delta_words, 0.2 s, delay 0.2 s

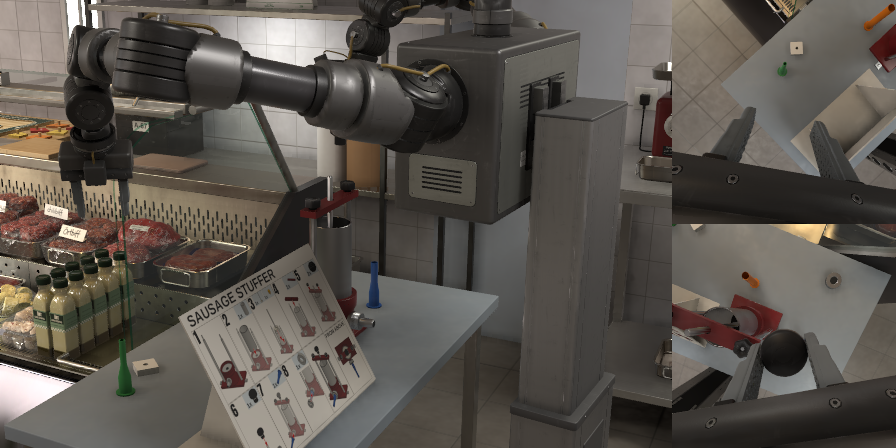R 8 408 2041, -29 96 -3, -13 -1 99, 44. L -387 429 1494, -5 93 37, 99 0 14, 60. Base. Camera 842, 0 29 96, 100 0 0

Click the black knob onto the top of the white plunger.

R right 7 down 6 near 107 ccw 12 close 10 L right 0 B500500500
